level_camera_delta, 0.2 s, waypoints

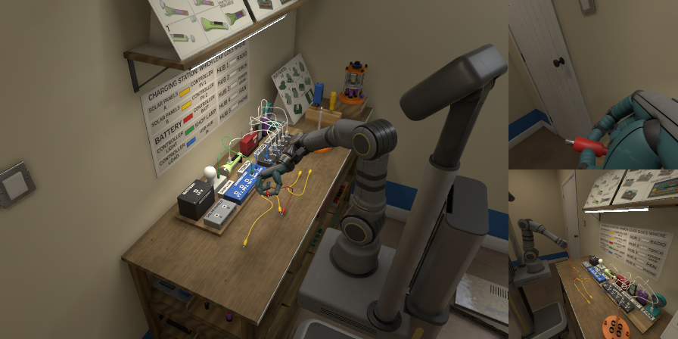R 39 712 818, -5 50 -86, -100 0 6, 1, tips 14 28 91, 16 46 93, 6 37 52. Base. Camera 1002, 0 60 80, 100 0 0

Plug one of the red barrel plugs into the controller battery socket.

R493411510500506500499t504523484i505478481m500500500 B500501500
